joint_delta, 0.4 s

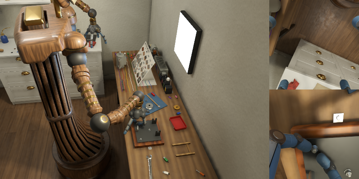R joints 89 70 -118 123 57 -79 102, 446 -408 869, 0 0 -100, 50 -86 0, 21, tips 0 -20 163, 146 0 158, 0 21 163, -144 0 160. L joints 107 124 -111 139 100 -52 83, 330 528 1127, 0 0 -100, -49 -87 0, 195, tips 0 110 179, 110 0 179, 0 -110 179, -110 0 179. Torso joints 447. Base. Camera 18 -1461 2166, 27 72 -64, 94 -33 2

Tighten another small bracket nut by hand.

R493512495501506510447499t500499500i500500501m501500500r497500497 B500500500
